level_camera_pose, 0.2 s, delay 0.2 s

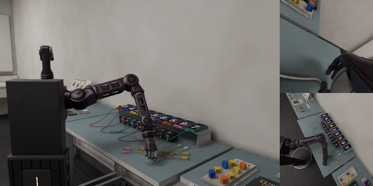R 72 552 1151, 0 100 0, 21 0 -98, 8, tips 14 25 91, 15 54 92, 6 36 62, -8 33 55, -18 33 49. Base. Camera 569, 0 17 99, 100 -1 0
R518638538500600500521500402008t500500500i500500500m500500500r500500500l500500500 B500500500

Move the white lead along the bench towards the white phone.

R518643538500600500521500402008
